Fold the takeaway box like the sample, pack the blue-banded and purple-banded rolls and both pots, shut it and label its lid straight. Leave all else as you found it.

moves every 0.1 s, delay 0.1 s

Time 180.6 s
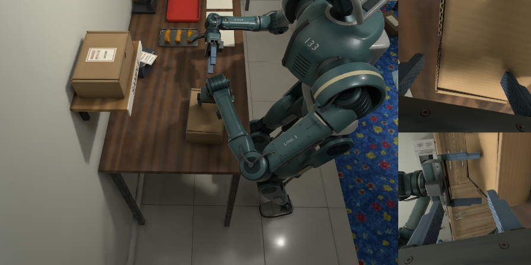C558 R509735471497526403487596526060e584734538 L512753440500594535400497508106e539713352

R457501529496526484500 L493474492501500497500
R456501531496528484494 L491485488502500498477
R454501532496529484500 L489492485503500499500
R455502533496529484495e494498501 L490495485503500499481
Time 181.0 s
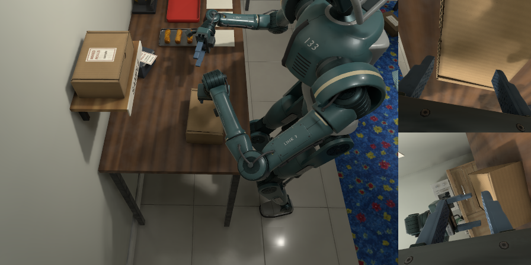C558 R492735482467525409517596520044e584733539 L510744436502593536400500508076e538709350

R455502533496529483500e491497502 L490495485
R456502533496528483495 L490496484502500500481
R456503534496529484500 L490495484503500500500
R457503534496529484496 L490495485503500500480
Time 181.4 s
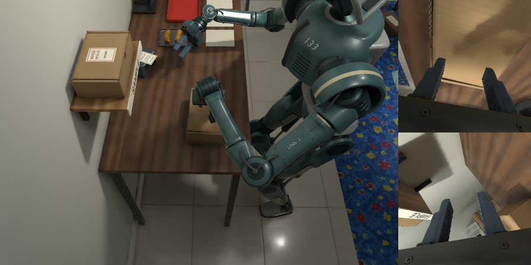C558 R472736496439532428546589501034e579731540 L505742429503592539400500508048e540707344

R462502531496526486500 L490495485502500500500
R470502525497520488500e480497497 L490496485502500499481
R482502514499512493500e487499495 L489496484503500499500
R494501504500505498500 L489495484503500500481
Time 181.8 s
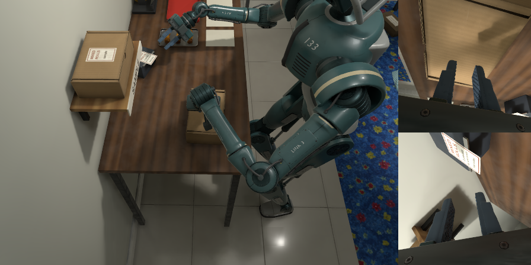C558 R455737509424544452560577477030e570728541 L501740422504590543400500508019e542706340

L490495485502500500500
R501500500500500500500 L491495487502500500500
R500500500 L494497491
hold
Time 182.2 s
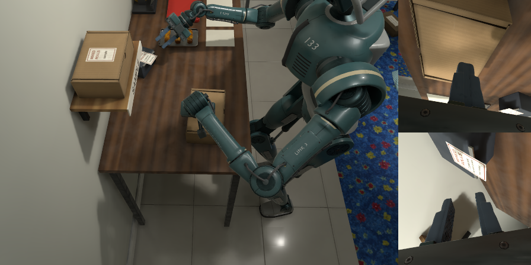C558 R454737510423545455560576474030e569728540 L496737416504589546400500508000e543704336

hold
hold
hold
R498515498502499504500
R495530496504499508500
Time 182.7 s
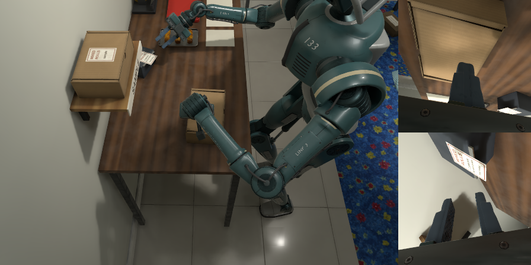C558 R454737510423545455560576474030e569728540 L496737415503589546400500508000e544704336

R491533494504500508500
R488526493503500507500
R485516492
R485507492
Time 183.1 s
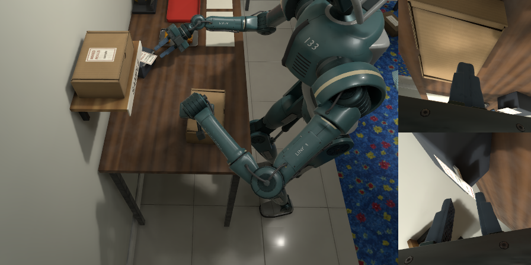C558 R450749508419538456551583479030e570733535 L496737415503589546400500508000e544704336

R491501495
hold
R500500500500500500500 L500500500
R500500500500500500497
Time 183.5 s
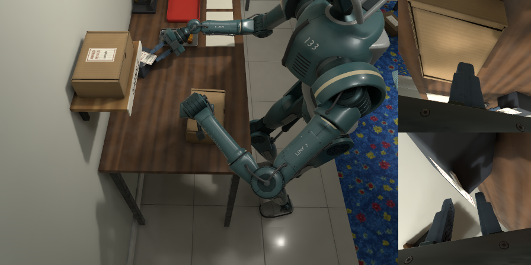C558 R446751505419538456550584479030e566733532 L496737415503589546400500508000e544704336

hold
R500500500500500500497
hold
R500500500500500500497
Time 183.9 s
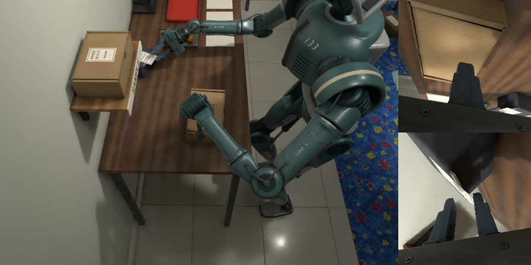C558 R446751505419538456550584479024e566733532 L496737415503589546400500508000e544704336

hold
R500500500500500500497
hold
R500500500500500500497
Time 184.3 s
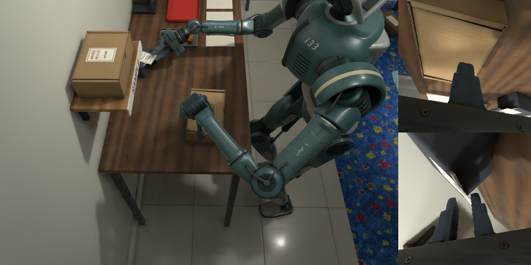C558 R446751505419538456550584479018e566733532 L496737415503589546400500508000e544704336

hold
R500500501500500500497
hold
R499500501500500500497
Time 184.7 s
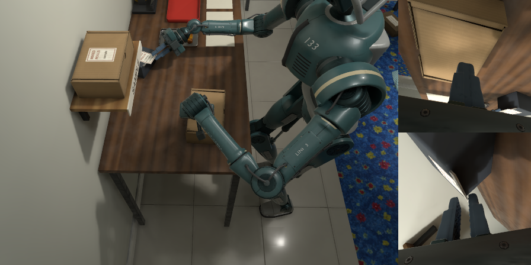C558 R446751506419538456550584479012e566733532 L496737415503589546400500508000e544704336

hold
R500500499500500500497
hold
R500500500500500500497
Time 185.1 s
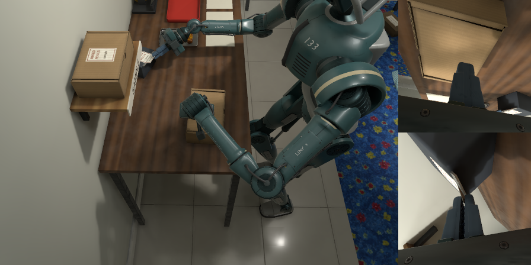C558 R446751506419538456550584479003e566733532 L496737415503589546400500508000e544704336

hold
R502504499
hold
hold
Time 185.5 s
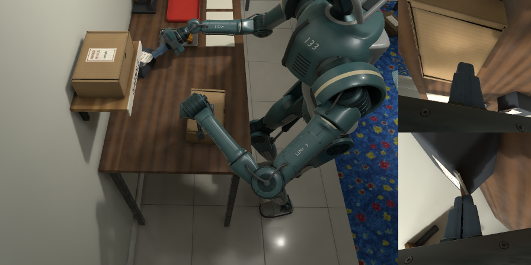C558 R446750506418537456549584479000e566733532 L496737415503589546400500508000e544704336

R503490499
R505477497e502498506
R515467491e509499508
R525468483500498500500e516501507
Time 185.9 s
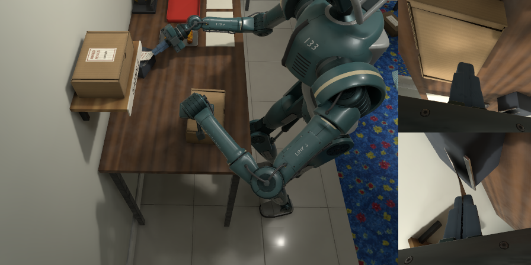C558 R447744505418538456550584479000e566732533 L496737415504589546400500508000e544704336

R532477471500496500500
R536490461500495500500
R538497454500494500500
R538499452500494499500
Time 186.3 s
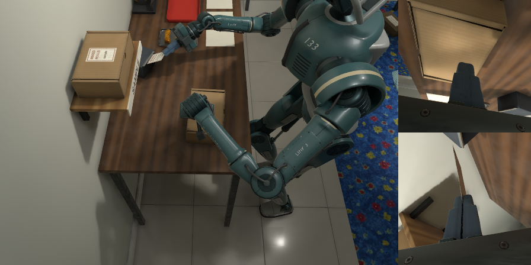C558 R462736491421538452551584482000e575734535 L496737415503589546400500508000e544704336

R537500453499494499500e520512485
R537500454499493500500e520511483
R538500453500493500500
R538500453500493500500
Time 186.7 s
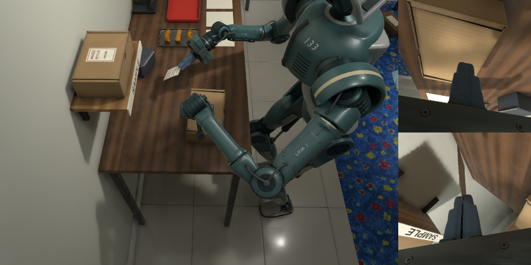C558 R479735470426538444553583487000e584739529 L496737415504589546400500508000e544704336

R537500454500494500500
R537500454500494499500
R537500454500494499500
R536500456500494500500
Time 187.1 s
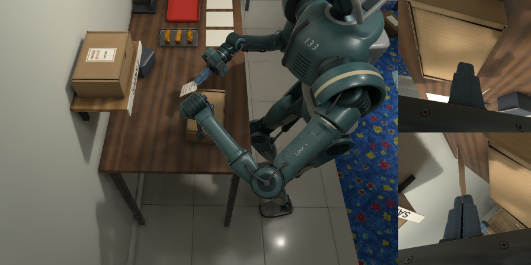C558 R496735450432539438555583491000e593743520 L496737415503589546400500508000e544704336

R531500463500494500500
R524500472500495500500e513503482
R513500484e509502488
hold
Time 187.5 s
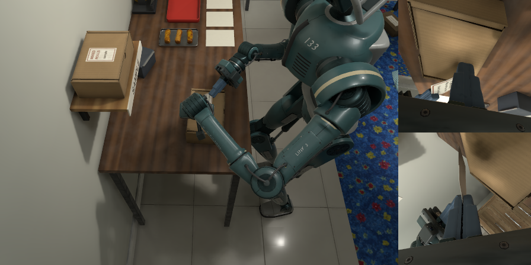C558 R509735436436539433555583496000e600745511 L496737415503589546400500508000e544704336

hold
hold
hold
R498511499499500498500 L498505513
